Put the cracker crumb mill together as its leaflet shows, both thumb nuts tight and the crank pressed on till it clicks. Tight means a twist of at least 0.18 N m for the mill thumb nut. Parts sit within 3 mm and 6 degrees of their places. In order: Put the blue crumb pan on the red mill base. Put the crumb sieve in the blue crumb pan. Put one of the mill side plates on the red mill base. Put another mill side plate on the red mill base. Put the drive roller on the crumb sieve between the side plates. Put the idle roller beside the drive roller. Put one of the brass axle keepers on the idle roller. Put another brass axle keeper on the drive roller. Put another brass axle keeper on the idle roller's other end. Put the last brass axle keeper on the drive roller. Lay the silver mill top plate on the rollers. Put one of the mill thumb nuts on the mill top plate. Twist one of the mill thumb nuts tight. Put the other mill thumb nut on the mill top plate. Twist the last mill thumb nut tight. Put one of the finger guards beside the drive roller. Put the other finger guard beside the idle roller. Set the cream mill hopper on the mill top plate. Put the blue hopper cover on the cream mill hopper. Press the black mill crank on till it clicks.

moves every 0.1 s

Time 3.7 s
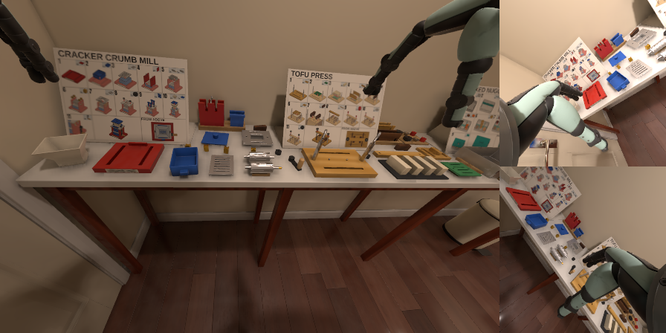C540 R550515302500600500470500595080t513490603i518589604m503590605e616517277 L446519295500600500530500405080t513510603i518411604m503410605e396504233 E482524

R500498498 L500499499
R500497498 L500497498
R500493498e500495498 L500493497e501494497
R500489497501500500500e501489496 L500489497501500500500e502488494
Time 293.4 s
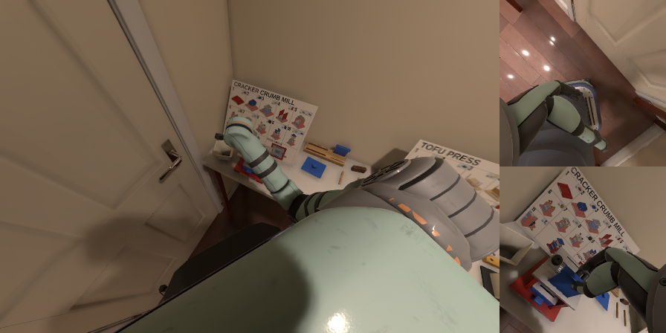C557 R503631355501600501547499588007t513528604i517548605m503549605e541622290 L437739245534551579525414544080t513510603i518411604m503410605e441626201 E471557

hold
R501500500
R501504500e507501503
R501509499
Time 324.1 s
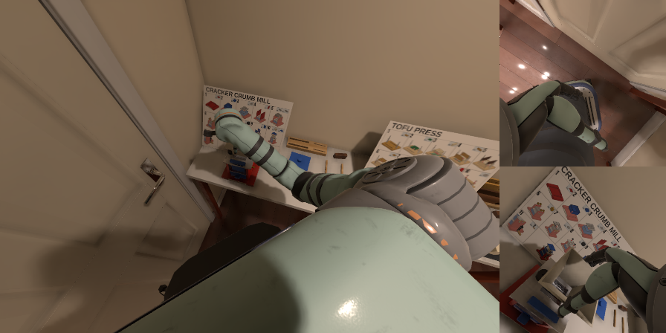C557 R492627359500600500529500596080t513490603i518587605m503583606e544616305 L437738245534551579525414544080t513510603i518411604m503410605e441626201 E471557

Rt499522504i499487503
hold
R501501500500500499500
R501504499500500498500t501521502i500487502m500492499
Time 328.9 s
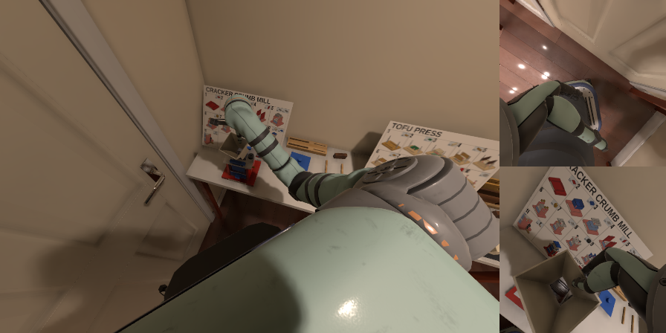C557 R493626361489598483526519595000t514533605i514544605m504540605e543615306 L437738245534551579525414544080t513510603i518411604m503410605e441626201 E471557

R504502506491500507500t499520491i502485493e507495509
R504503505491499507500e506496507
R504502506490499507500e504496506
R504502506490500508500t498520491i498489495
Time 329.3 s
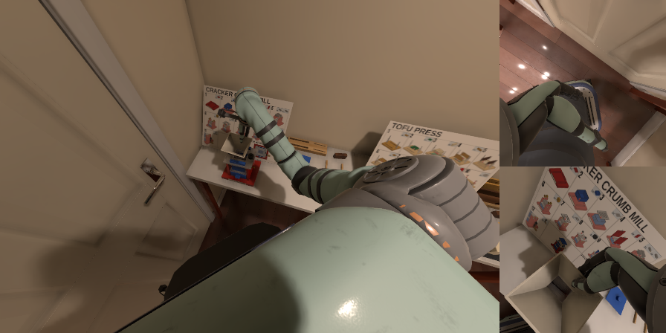C557 R494628364479592468522536591000t513532605i519542605m504541606e545614310 L437738245534551579525414544080t513510603i518411604m503410605e441626201 E471557

R504502505491500508500
R504503505491499507500
R504503505491499507500
R503502504492500506500
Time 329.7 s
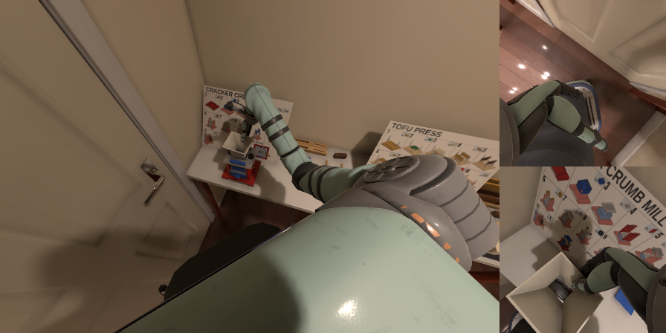C557 R495630366470585456517550585000t513532605i517543605m504541606e546612312 L437738245534551579525414544080t513510603i518411604m503410605e441626201 E471557

R502501503494500504500
R502499502497500502500
R501498500
hold
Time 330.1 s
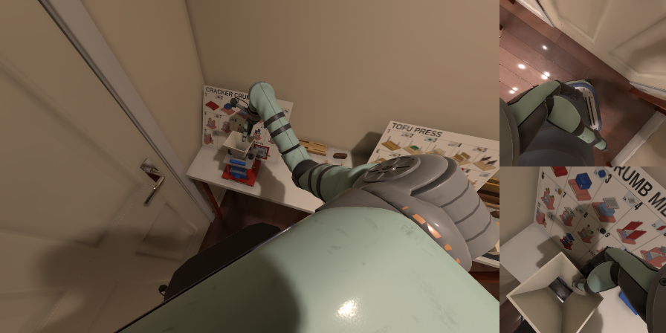C557 R496630367466580450514557581000t513532605i517543605m504541606e546611313 L437738245534551579525414545080t513510603i518411604m503410605e441626201 E471557

hold
R500499499501497500500
R499500498503495499500
R499500498504493498500t500520491m501490494
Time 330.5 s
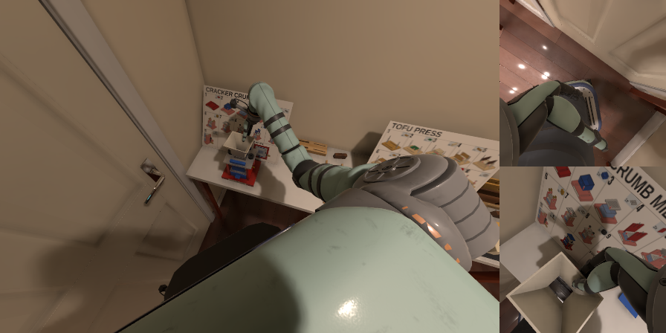C557 R496631367469581451512555583000t513532605i517543605m504541606e546612313 L437738245534551579525414544080t513510603i518411604m503410605e441626201 E471557

R499500498503492498500
R499501499502495499500
R499502499
R500503499
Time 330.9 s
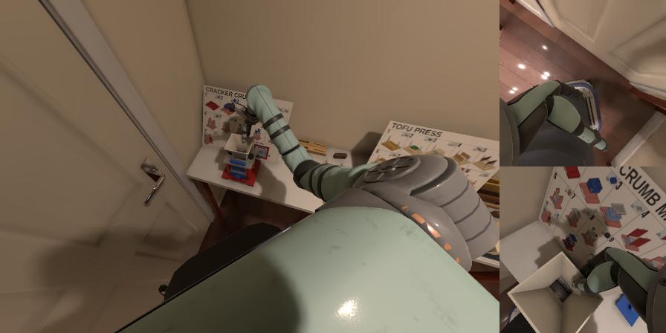C557 R495632367474583451506552585000t513532605i517543605m502540605e547612313 L437738245534551579525414544080t513510603i518411604m503410605e441626201 E471557

R501503499
R501502499
R500502499
R500502499
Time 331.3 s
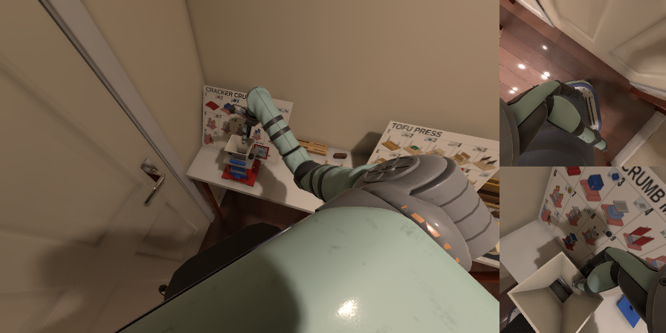C557 R495634367474583451506552585000t513532604i517543605m502540605e547612312 L437738245534551579525414544080t513510603i518411604m503410605e441626201 E471557

R500502499
hold
hold
R501498499
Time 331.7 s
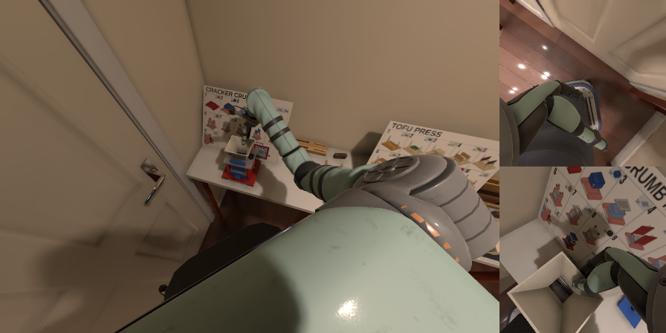C557 R495635367474583451506552585000t513532604i517543605m502540605e547612312 L437738245534551579525414544080t513510603i518411604m503410605e441626201 E471557

hold
hold
R500498499501500502500
R500498499501499503500
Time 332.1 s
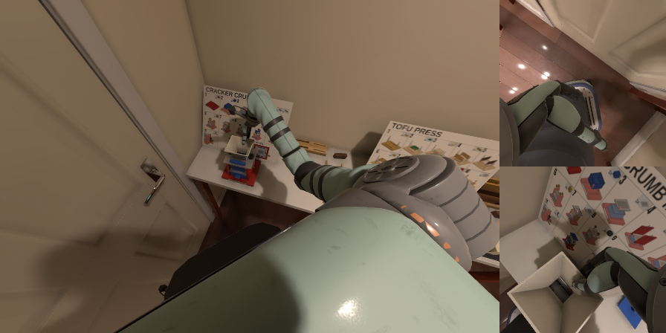C557 R495635366474583451506552585000t513532604i517543605m502540605e548612312 L437738245534551579525414544080t513510603i518411604m503410605e441626201 E471557

R500498499501498503500
hold
R501498499500500501500
R501499499500500501500
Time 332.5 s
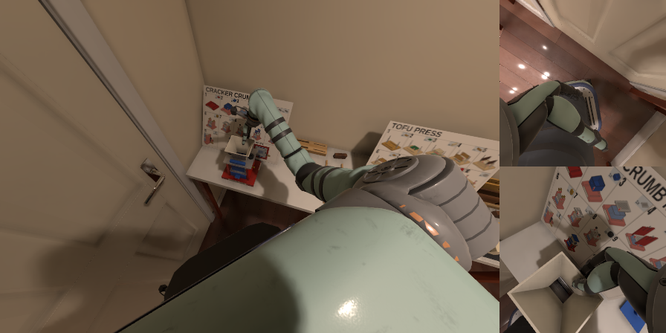C557 R495635366471583452503551586000t513532604i517543605m502540605e548613311 L437738245534551579525414544080t513510603i518411604m503410605e441626201 E471557

hold
hold
Rt499520491
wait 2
R500499499
R500500499
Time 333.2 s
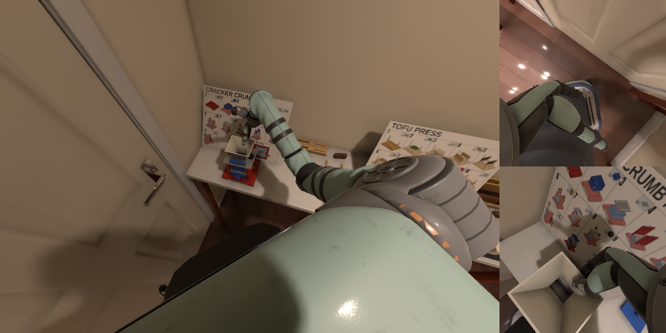C557 R495635366471583452502551586000t512532604i517543605m502540605e549613311 L437738245534551579525414544080t513510603i518411604m503410605e441626201 E471557

R500501499
R500502499t499515494i500492497m502493496
Rt499505499i500497499m501497499
Rt500499500i500501500m499500500
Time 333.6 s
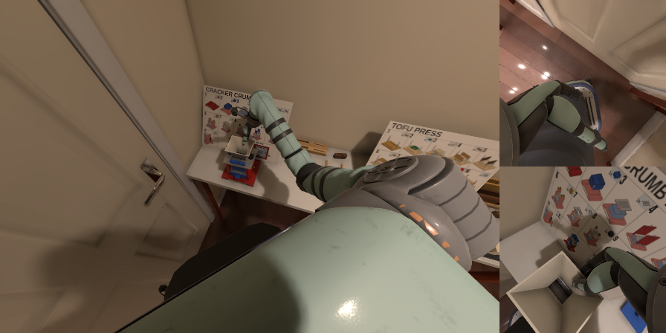C557 R495636367471583452502551586000t513532604i517543605m504541605e549613311 L437738245534551579525414545080t513510603i518411604m503410605e440626201 E471557

Rt500499500m498501500
Rt500499500i500502500m499502500
Rt500498500i500502500m500503500
Rt500495499i500506499m500507499
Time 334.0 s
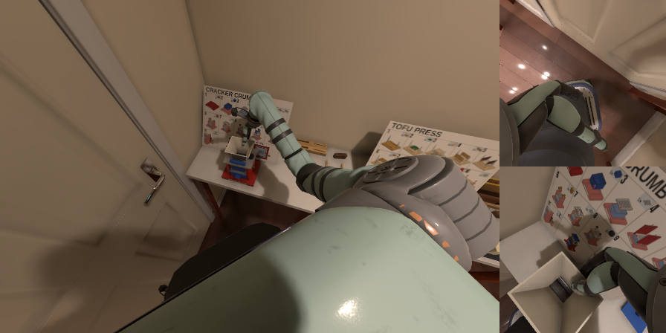C557 R495636367471583452502551586002t513529605i517546605m502543606e549613311 L437738245534551579525414544080t513510603i518411604m503410605e441626201 E471557

Rt500491500i500510500m500513500
Rt500494500m501512500
Rt500497500m501507500
hold
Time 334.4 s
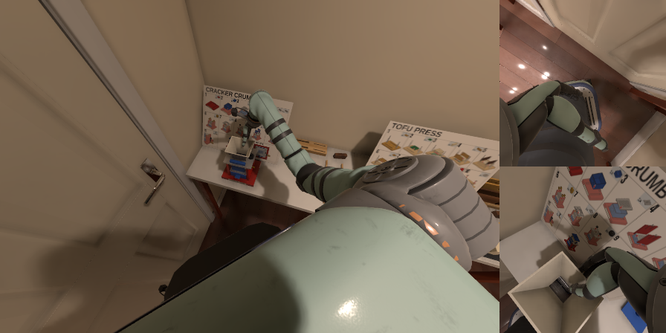C557 R495636366471583452502551586020t513523605i517555605m503555605e549613311 L437738245534551579525414544080t513510603i518411604m503410605e441626201 E471557

hold
Ri501500500
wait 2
R501493501
R501487503
R502481505
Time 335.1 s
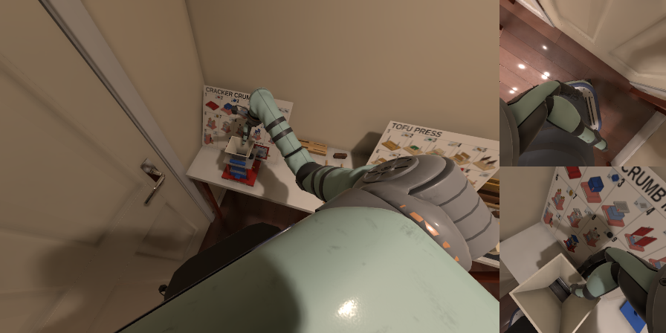C557 R496634367471583452502551586020t513523604i518555605m503555605e548612312 L437738245534551579525414544080t513510603i518411604m503410605e441626201 E471557

R504476507t500497500i500503500m500503500
R509474505501499499500t500494500i500507500m500507500
R516475503503499498500
R529488500506498496500
